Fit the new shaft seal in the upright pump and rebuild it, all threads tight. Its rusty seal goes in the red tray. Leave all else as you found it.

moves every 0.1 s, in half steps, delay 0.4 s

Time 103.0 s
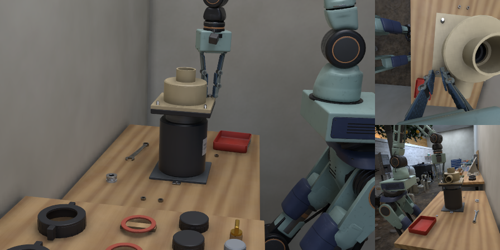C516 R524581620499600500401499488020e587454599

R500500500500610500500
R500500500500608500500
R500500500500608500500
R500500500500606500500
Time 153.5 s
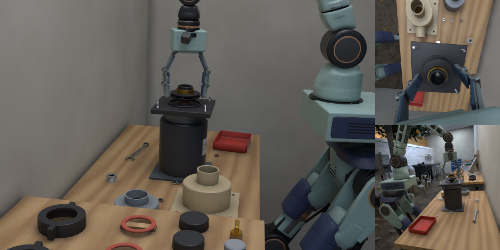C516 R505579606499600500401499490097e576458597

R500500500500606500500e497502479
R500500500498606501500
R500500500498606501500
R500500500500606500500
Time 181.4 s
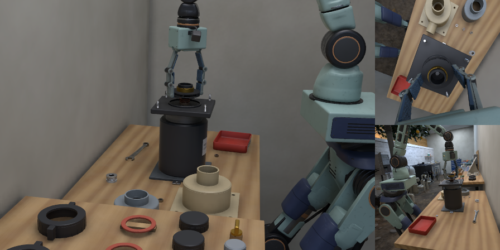C516 R504578606500600500415500448086e577458599

R498480513500526500500
R498490532500532500500
R499496552500536500500
R499502568500538500500
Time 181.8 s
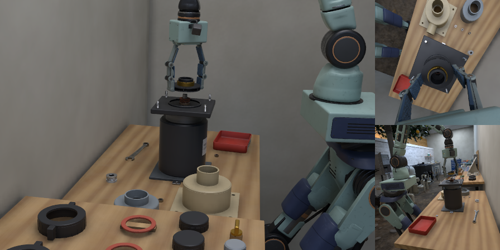C516 R505573606499600500414499449086e580457598

R499506573500538500500
R498510578500536500500
R498514578500536500500
R499516575501536502500
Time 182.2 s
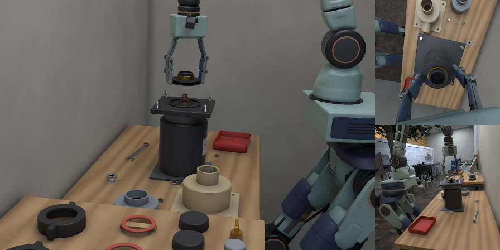C516 R504570612499600500404499471086e580457599

R499518573503536501500
R499524573502538499500
R497532569500536500500
R500542566501536502500
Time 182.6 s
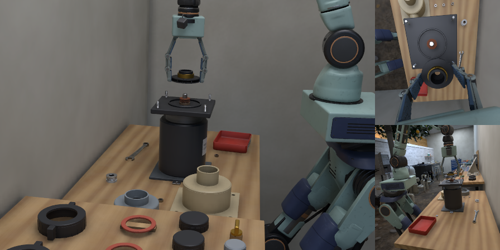C516 R504572629500600499400500498086e576458603

R499548557501536502500
R499556549502536499500e457530519
R497564546500538500500e455534518
R498568539501536502500
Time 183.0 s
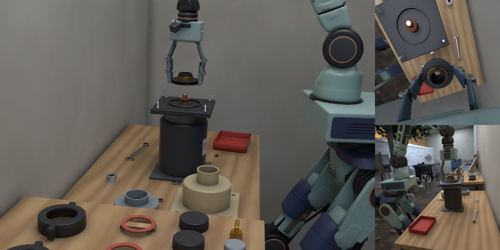C516 R504578645500600500403500526086e570462609

R501570532501536502500
R499570526503536501500
R499574522502538499500
R499576517500538500500
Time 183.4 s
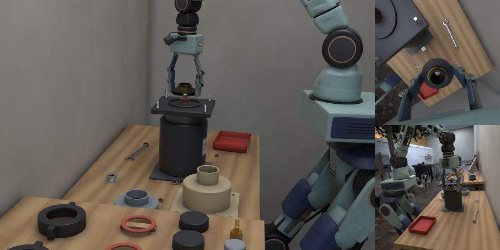C516 R504590656500600499414500552086e562469614

R502576515501536502500
R502574511501536502500
R500574507500536500500
R499574505500534500500
